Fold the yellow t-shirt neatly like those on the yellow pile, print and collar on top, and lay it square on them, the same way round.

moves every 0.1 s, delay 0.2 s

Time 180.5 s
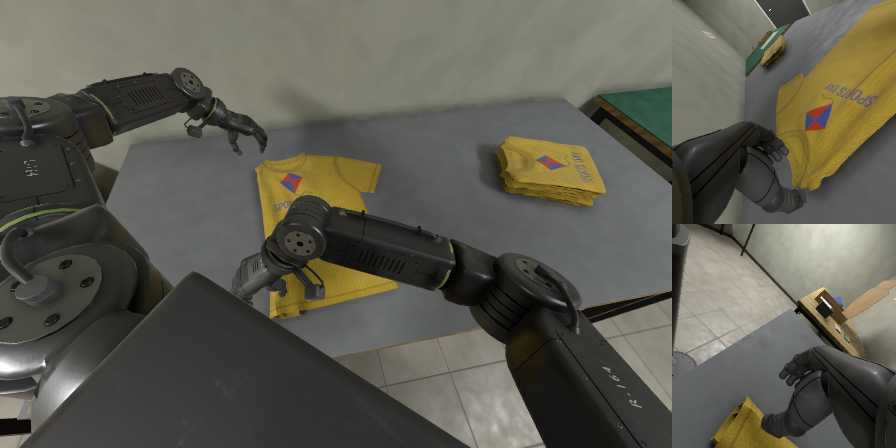C555 R468620292500600500403500475047t513510604i518569605m503569606r489569602l476570591e560584279 L442620394498600507403500475045t512490605i518432605m504432605r489431602l477429592e405555319 E530555

hold
hold
hold
R503499499t500501500 L502498499t500499500m500501500r500501500l500501500
R506499500 L506498499
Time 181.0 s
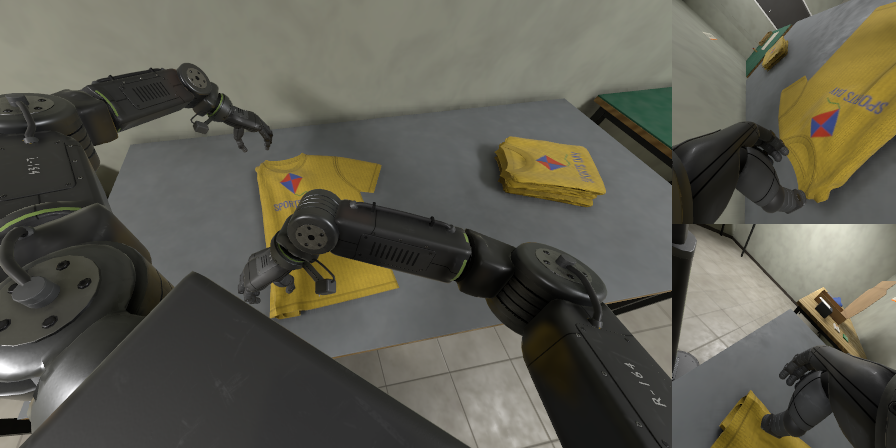C555 R471618293500600500403500475047t513510604i518569605m503569606r489569602l476570591e563580280 L445618395498600507403500475045t512490605i518432605m504432605r489431602l477429592e406555319 E530555

R511499502 L511498500
R517499503 L517498502
R523499505 L523498503
R528499506 L529498504
R533499508 L534499505
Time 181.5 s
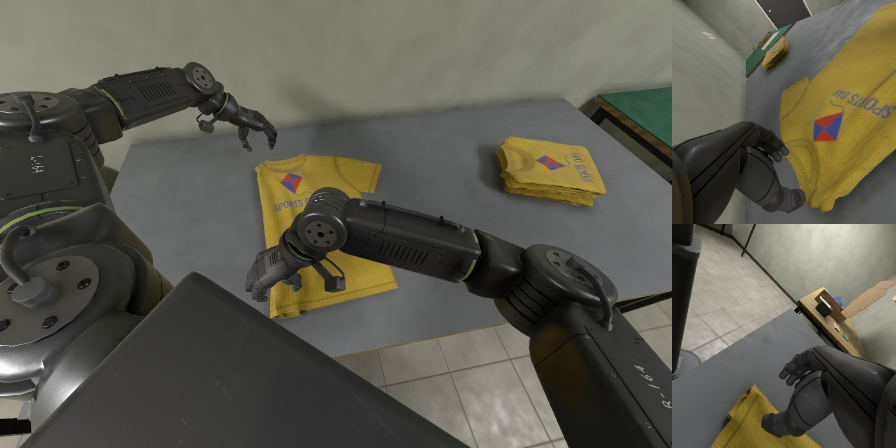C555 R475618294500600500403500475046t513510604i518569605m503569606r489569602l476570591e566580279 L449618396498600507403500475044t512489605i518432605m504432605r489432602l477430592e407555320 E530555

R537500509 L538499505
R538501509 L539500506e523499517
R538502509 L539501506
R536503508500501500500 L536503505
R534504507 L534504505
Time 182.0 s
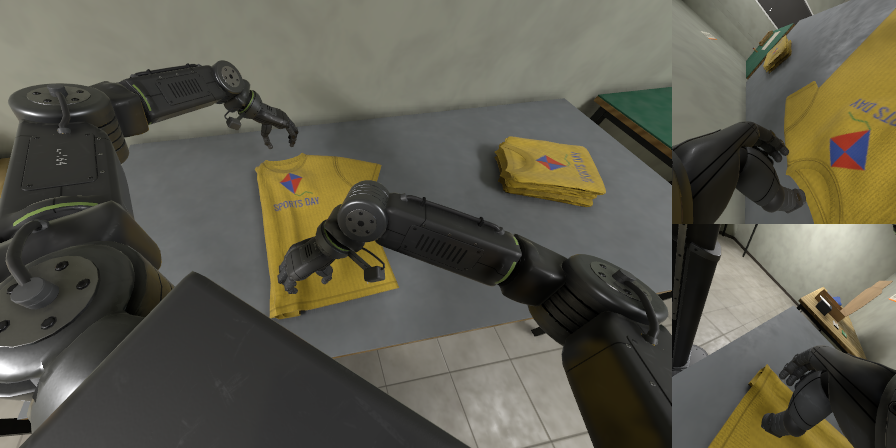C555 R489618298500600500403500475046t513510604i518569605m503569606r489569602l476570591e576581275 L463618399498600507403500475044t512489605i518432605m504432605r489432602l477430592e413555325 E530555

R531506507 L532505504
R529507507 L530506504t500501500m500499500
R527508506e516494493 L527507503
R524509505e516489495 L525509503
R522510505e514491495 L522509503
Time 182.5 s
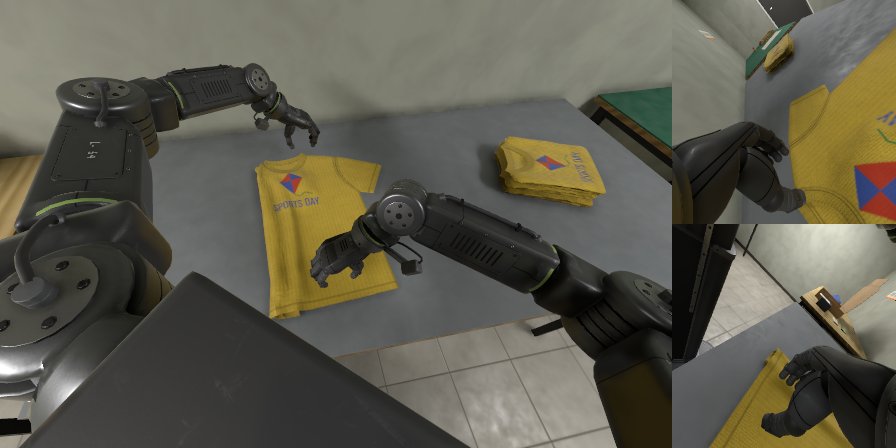C555 R502621302500600500403499476046t513510604i518569605m503569606r489569602l476570591e585581270 L477621402498600506403500475044t512489605i518432605m504432605r489432602l477430592e422556331 E530555

R520511504 L520511502
R518513504 L518512501
R515514503 L516513501r500499500l500499500
R512516502 L513514501
R510516501 L510515500
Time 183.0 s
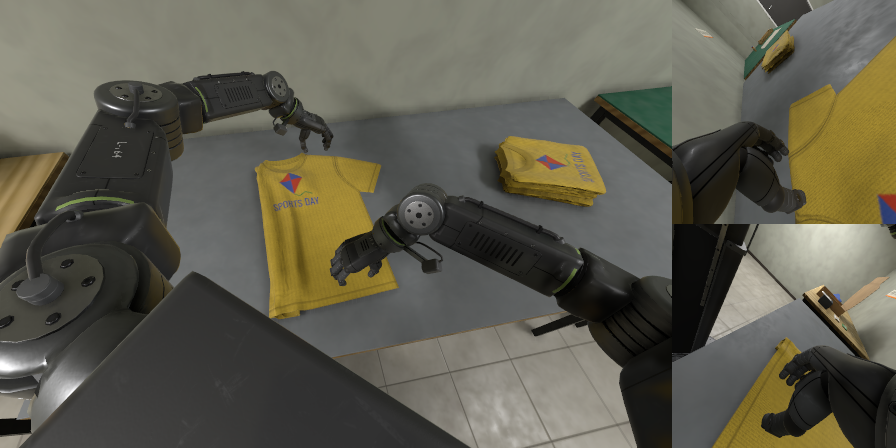C555 R511625304500600500403499476046t513510604i518569605m503569606r489569602l476570591e591579267 L486626403498600507403500475045t512490604i518432605m504432605r489432602l477430592e430559334 E530555

R508516500 L507515500
R505514500 L505514499
R503512499 L503512499
R502510499 L502510498
R501507499 L501507498
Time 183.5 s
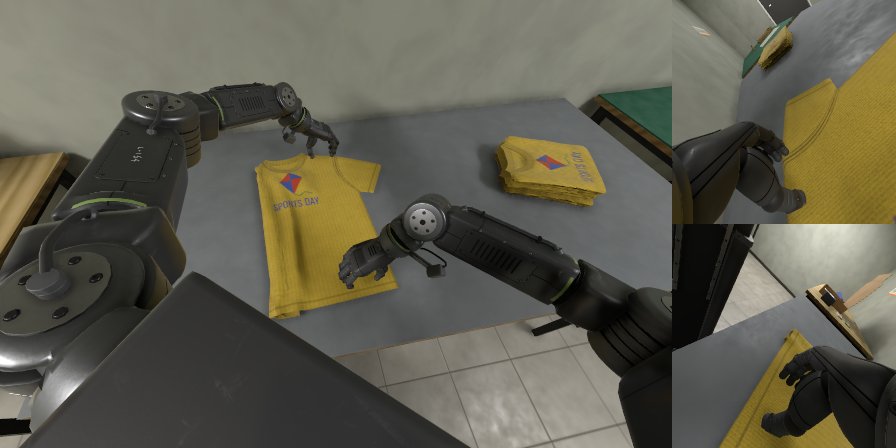C555 R514632305500600500403500476046t513510604i518569605m503569606r489569602l476570591e592582265 L489632404498600507403500475045t512490604i518432605m504432605r489431602l477429592e435563335 E530555

R501505499 L501504498
hold
hold
hold
hold
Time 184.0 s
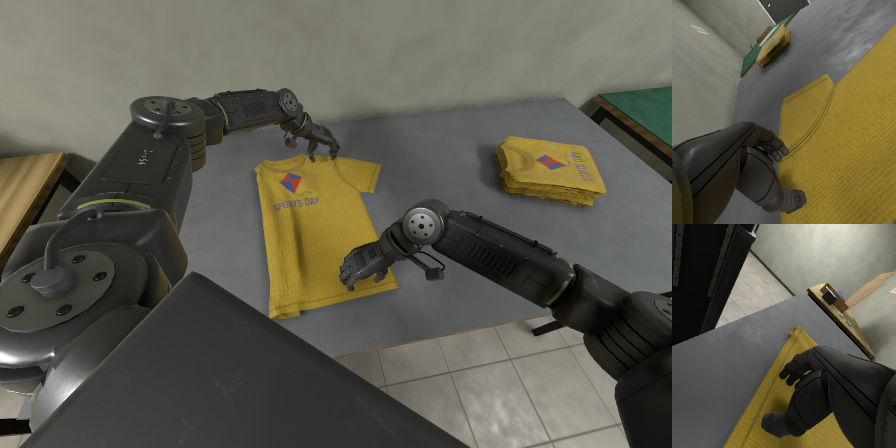C555 R515635305500600500403500476046t513510604i518569605m503569606r489569602l476570591e591584265 L489635404498600507403500475045t512490604i518432605m504432605r489431602l477429592e436565335 E530555

R500500499 L500499499
R500501500 L499500500
R499502501 L499502501
R499502501 L499502501
R499503501 L500502501
R500503500 L500502500
R500503499 L500503499
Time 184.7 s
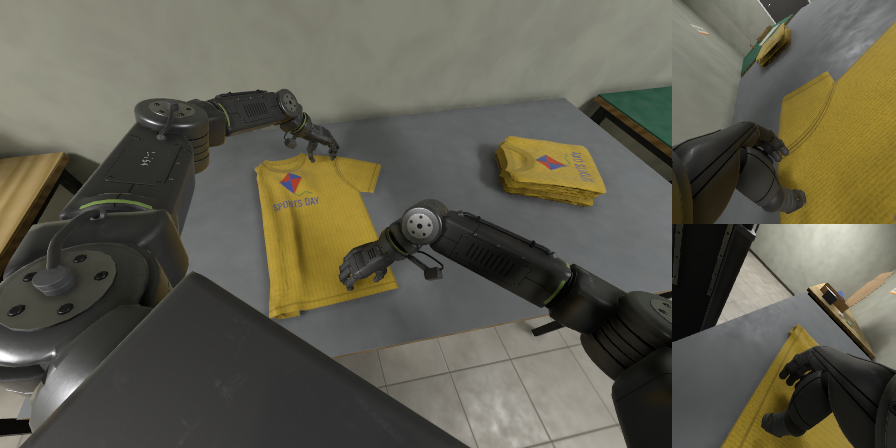C555 R514636306500600500403500476046t513510604i518569605m503569606r489569602l476570591e591584265 L489636405498600507403500475045t512490604i518432605m504432605r489431602l477429592e437566335 E530555

R500502498 L500503498
R500502498 L500502498
R500502499 L500502498
R500503499 L500502499
R500503499 L500502499
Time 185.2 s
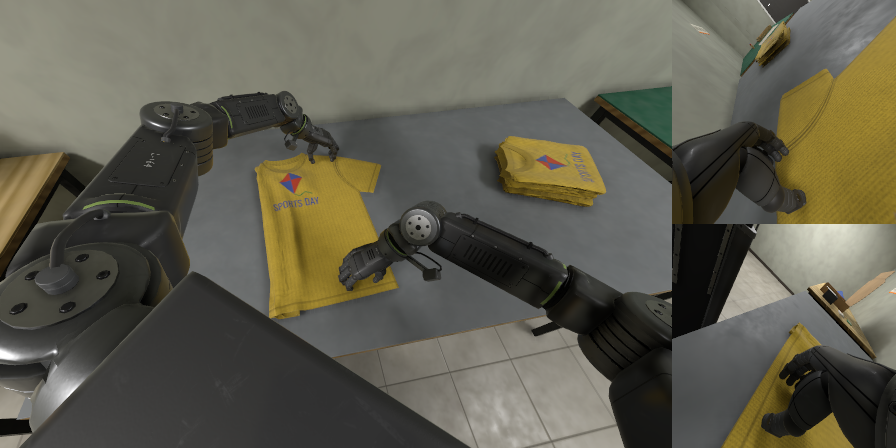C555 R514637306500600500403500476046t513510604i518569605m503569606r489569602l476570591e590585265 L489637405498600507403500475045t512490604i518432605m504432605r489431602l477429592e438567335 E530555

R501503499 L500502499
R501503499 L500502498
L500503498
R500503499
R500503499t500499500 L500502499500500501500t501500500
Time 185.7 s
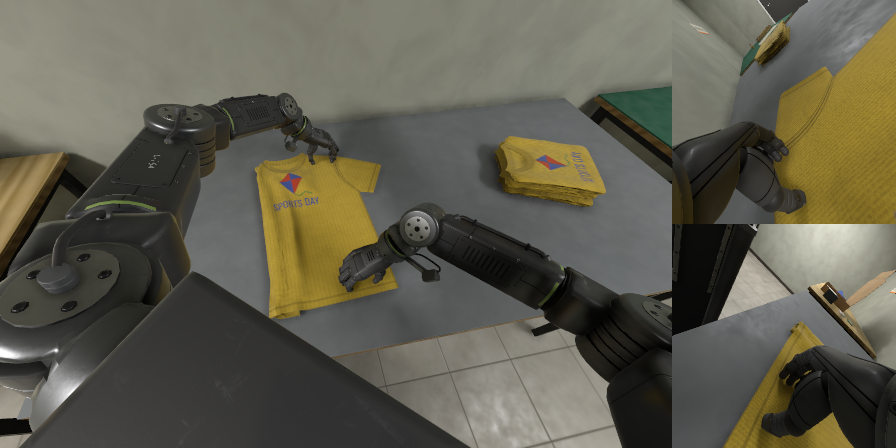C555 R514638306500600500403500476046t513511604i518569605m503569605r489569602l476570591e590585265 L489639405498600507403500475045t512490604i518432605m503432605r489431602l477429592e439568335 E530555

hold
hold
Lt501501500
R501503499
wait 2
Rt500504500i500498500m500499500r500495500l500496500 Lt500496500i500502500m500501500r500506500l500506500
R500502499t501512499i500494500m500497500r500494500l500494500 L500502498t501488499i500506500m500503500
Rt502524496i500488499m500494499 L499502498t502476496i500512499m500507499r500506500
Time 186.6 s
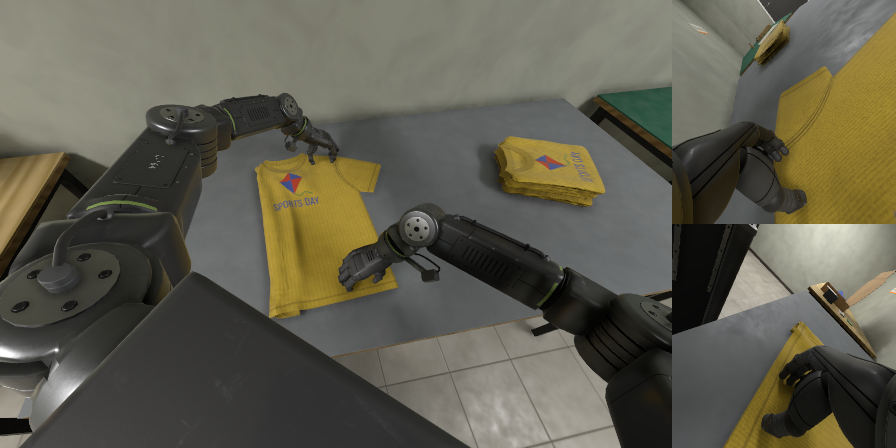C555 R514639307500600500403500476046t513510604i518568605m503568605r489569602l476570591e590586265 L489639406498600507403500475046t513490604i518432605m504431605r489431602l477429592e440568336 E530555

R499503498t503536489i499481496m500489498r500496500 Lt503465489i499520496m500511498r500504500l500503500
R499502498t503533486i499479494m500488497r500495500l500495500 L498502498t503468487i499521495m500512497r500505500l500505500
R499502498t502517493i500486497m500490499r500493500l500493500 L498501498t501484494i500513497m500509498r500508500l500508500
R499501498t501504499i500493499m500495500 L498500498t500497499i500506499m500504500r500506500l500506500
R499501498t500493503i500499500m500500501r500499500l501499500 L498501498t499507503i500501500m500499501r500501500l500501500
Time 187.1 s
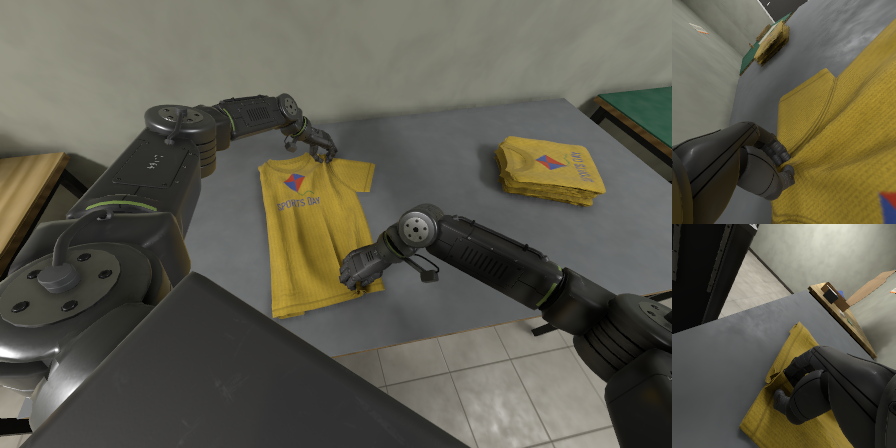C555 R514639306500600500403500476003t514541597i517553603m503558603r489562602l476564591e590586265 L489639405498600507403500475002t515459597i517447603m504442603r489439602l477436592e439568335 E530555

R499502498t498484506i500504502m500503502 Lt498517506i500497501m500497502r500498500
R498502498t498481506i500506502m500504502r500502500l500503500 L498502498t498520507i501494502m500496502r500497500l500497500
Rt498484505i501505502m500502502r501500500l500500501 Li501496503m500499502r500501500l500501500
R498503499t499488503i501505502m500502502r500499500l500499500 L498502498i501496502r500501500l500501500
Rt500498501i500503501r500495500l500495500 L498503498t500501501m500499500r500504500l500504500
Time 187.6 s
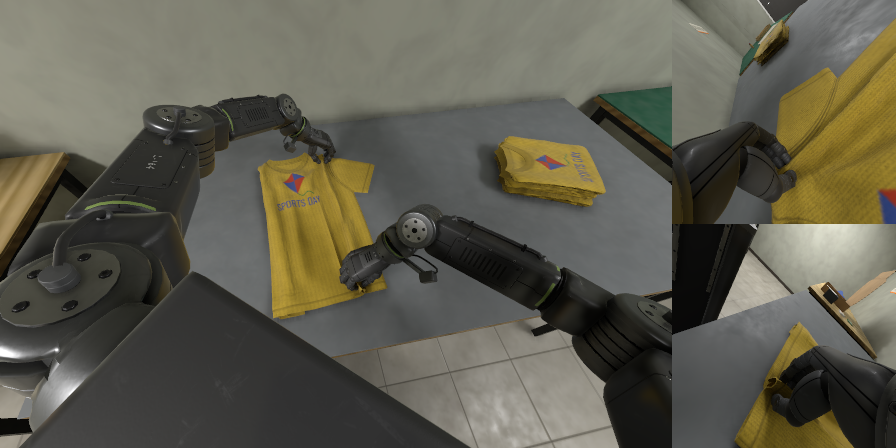C555 R513639306499600500403499476012t513529602i517553604m503555604r489558602l477560591e589586265 L488639405498600507403500475014t513471603i517446604m504444604r489442602l477440592e439568336 E530555

R500503499t501508499i500498500m500499500r500494500l500494500 L498503498t501490498i500502499m500502499r500506500l500506500
R500503499t502520494i499491498m500496499l500495500 L498503498t502481494i500508498m500505498
R499503499t504531486i499485494m500493497 L498503498t503472488i499514495m500508497
R498502499t505533481i499481492m501490496r500498500l500497500 L497502498t504469482i499517493m500510496
R497501498i500483493m501492497r500498500 L496501497t504475484i499516493m500508497r500501500l500501500
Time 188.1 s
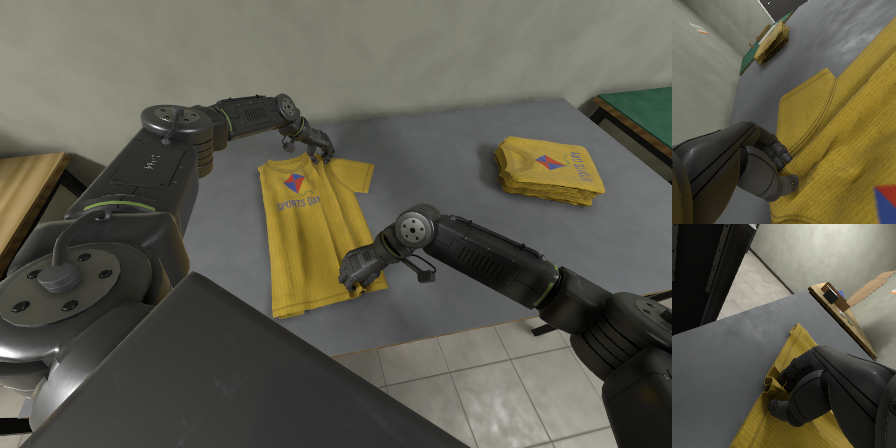C555 R512639306500600500403500476012t513530603i517553605m503555605r490553602l477555592e589586266 L487639405498600507403500475011t513469603i518447604m504444605r489447602l476446592e438568336 E530555

R497502498t504525484r500498500 L496501497t504475484r500501500l500501500
R497502498m500493498r500498500l500498500 L497502498i501517493m501507498r500502500l500502500
Rt503526483i497481492m500492497r500497500l500497500 Lt505475483i502519493m501508497r500502500
Lt505474483r500502500l501502500
Rt503527483m500491497r500498500 Lm500509497r500502500
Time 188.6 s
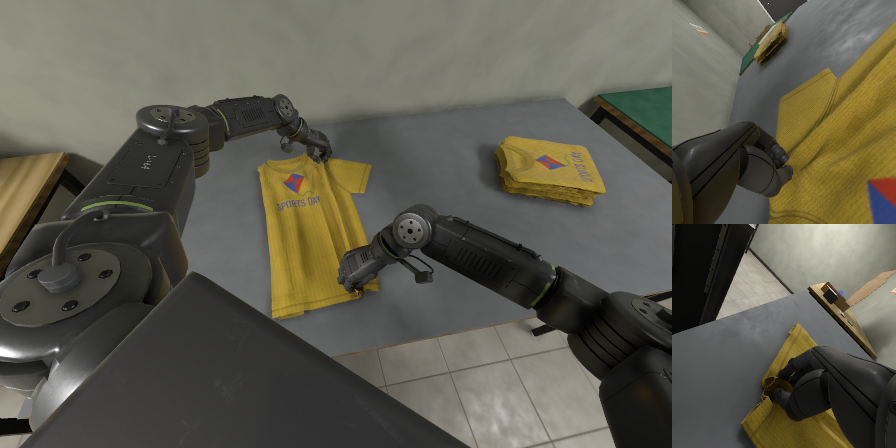C555 R511639306500600500403500476000t515539600i521550604m504550603r490550602l477551592e588586266 L486639405498600507403500475000t513461600i516449604m503449603r489449602l476448592e437568335 E530555

Rt504527482i497480491r500498500l500498500 Li491514494r500502500l500502500
Lt503475483i491514494m500511496r500502500l500502500
Rt504527482m500491496 Lt504475483i493516493r500502500l500502500
Ri498479491r500499500 Li497519492
Li499520491l500501500
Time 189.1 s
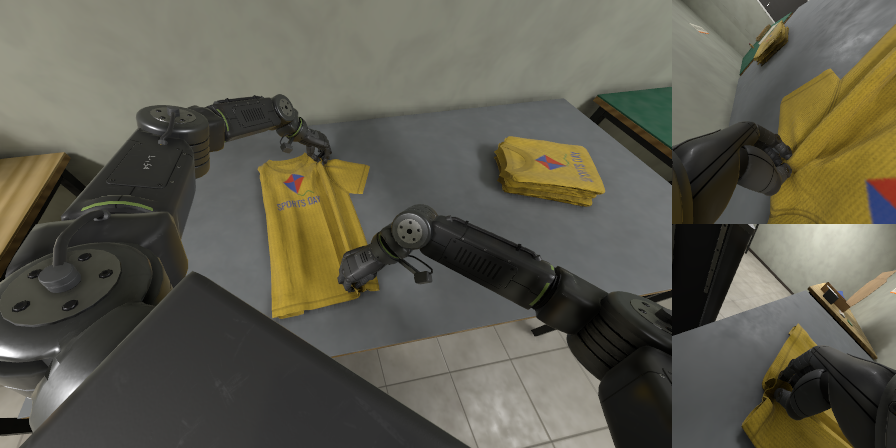C555 R511639306500600500403499476000t514539601i519550604m504549604r490546602l476548592e588586266 L486639405498600507403500475000t511458599i519450604m503448604r489452602l477451592e437568335 E530555

Rt505528481m501491496l500499500
Ri500478490m501491496r500499500 Lm501512495r500501500l500501500
Lt508475483
hold
hold
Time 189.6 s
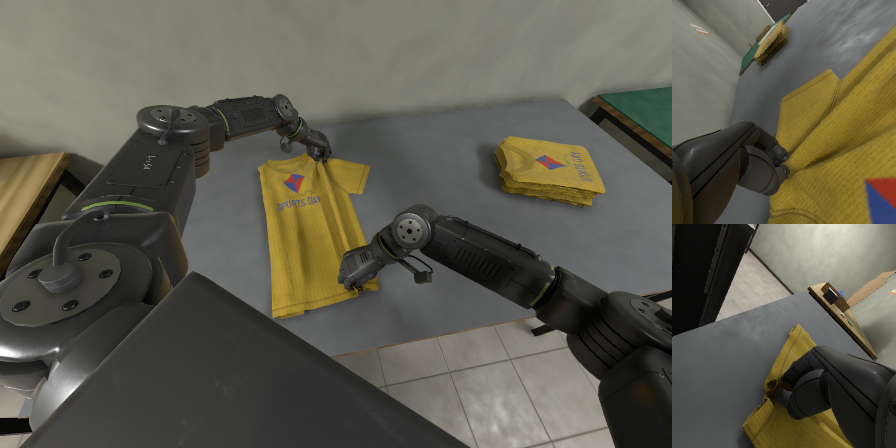C555 R511639306499600500403499476000t512540601i516550605m503548604r490546602l476547592e588586266 L486639405498600507403500475000t509458599i516450604m503448605r489454602l477452592e437568336 E530555

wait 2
Rl501499500 L499502499
R500502498m501490496 L499501499
R500500498 L498500499
R499498497500500500500t505529481r500499500 L497498499500500501500
R497495497500500501500 L496495498
R496492496t505529480i498477489 L495492498500500502500
R495490495500500502500t505529480m500489495r500499500l500499500 L494489497500500502500i501521490
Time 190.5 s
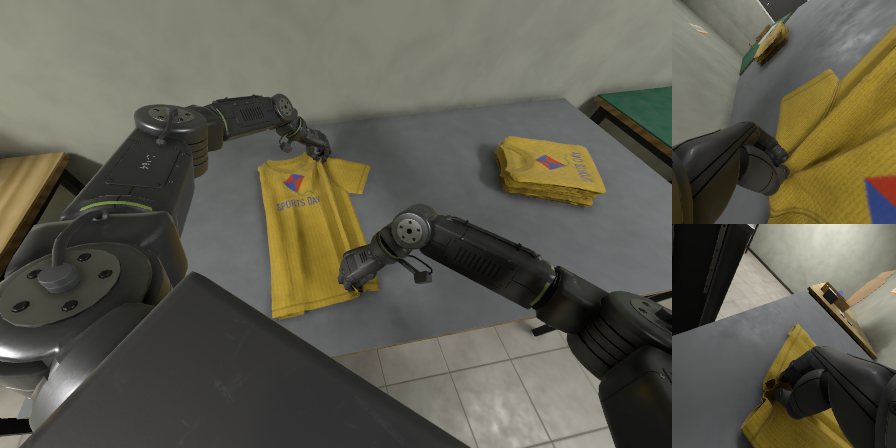C555 R511638305500600500403499476000t514539601i518550605m504548604r490545602l477546592e588586266 L486639405498600507403500475000t509458599i516450605m503448606r489454602l477453592e436568335 E530555

R494488495 L493486497500500502500
R493487495500500502500 L492485497499500502500
R491485495500500502500t505530479r500499499 L490484497499500503500t508475483
R489484495499500503500 L489484497m500513494
R488484495499500503500 L488483496499500503500
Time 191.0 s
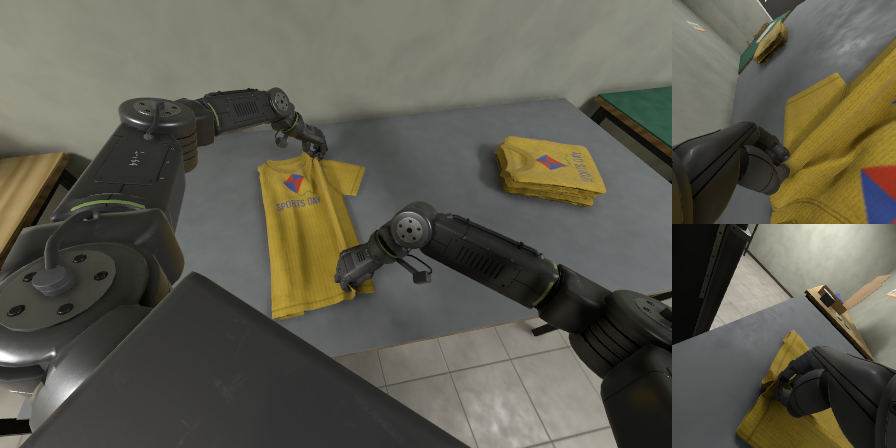C555 R509634304497600500403497476000t514540601i519550605m503547605r490544603l477545592e589585266 L483635404495600506403497475000t510457599i518450605m504448606r489455602l477453592e433564334 E530555

R487484494499500503500r500499500 L488483495499500503500
R487484494499500503500 L487483495499500503500l500501500
R487484495500500503500 L486483495499500503500
R486485495500500503500 L485484495500500503500
R485485495500500503500 L485484495500500503500
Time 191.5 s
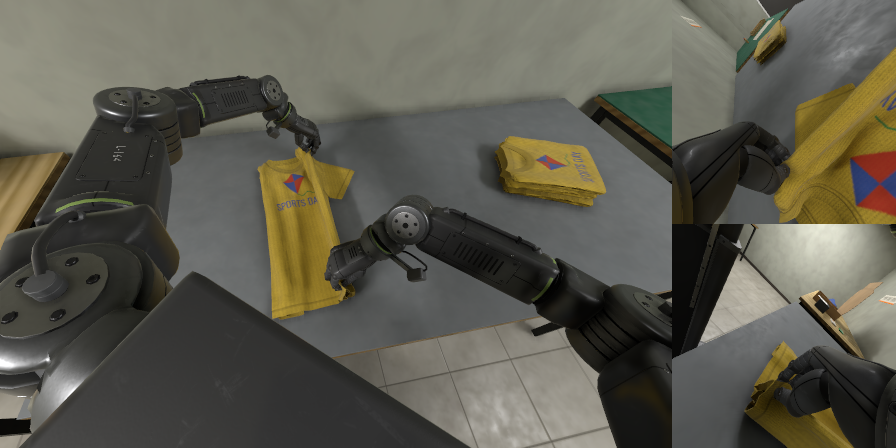C555 R503628302494600498403493476000t514540601i519550605m503547605r489543602l477545592e587584267 L478628403491599505403493476000t510457600i518450605m503448606r489455602l477453592e428560333 E530555

R485485495499500503500 L485484494499500503500
R485485495499500503500 L486484495499500503500
R485485495499500503500 L486485494499500503500
R485485495499500503500 L486484495499500503500e493490497
R485485495500500503500 L485484495499500503500
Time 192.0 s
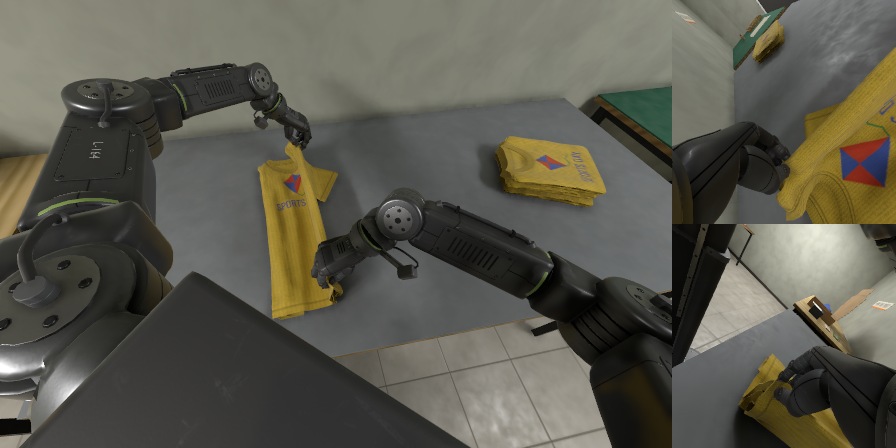C555 R497622301490599497404489476000t514540601i519550605m503547605r489543602l477545592e585583269 L471622401487599504404488476000t510457600i518450605m503448606r489455602l477454592e423556331 E530555

R485485495500500503500e494495506 L485484495499500503500
R485485494500500503500 L485485495499500503500
R485486494499500503500 L485485494499500503500
R485486495499500503500 L485485495500500503500
R485486495499500503500 L485485495500500503500
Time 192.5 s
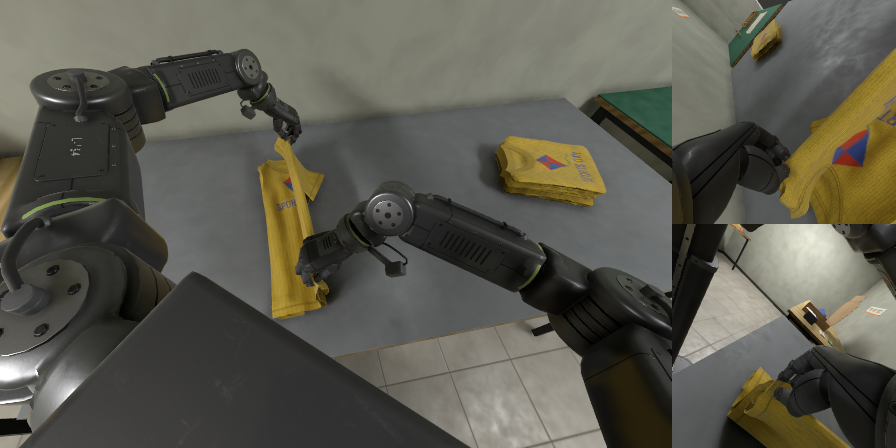C555 R490615299485599497404485476000t514540601i519550605m503547605r490543602l477545592e582582272 L465615399483598503404484476000t510457600i518450605m503448606r489455602l477454592e419552329 E530555

R485486495499500503500 L485485495499500503500
R485486494500500504500 L485485494499500503500
R485486494 L485485495499500503500
R485486494500500503500 L486485495499500503500
R486487495499500503500 L486486495499500503500
